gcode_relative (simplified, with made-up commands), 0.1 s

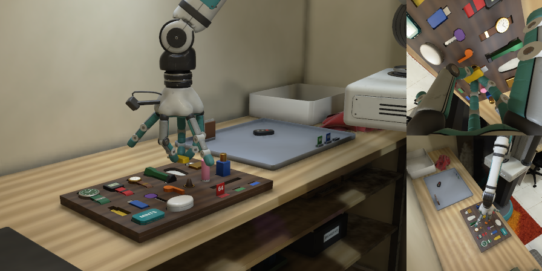R 496 283 879, 0 -1 -100, -11 -99 1, 18, tips 0 -17 147, 113 -36 129, 9 14 148, -10 14 147, -111 -36 131. Base. Camera -108 1140 1179, 52 -82 -24, -85 -53 -1

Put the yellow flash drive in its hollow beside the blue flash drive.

G91 G1 X3.4 Y26.3 Z-4.4 A-0.1 B-0.1 C-0.6 S3.1
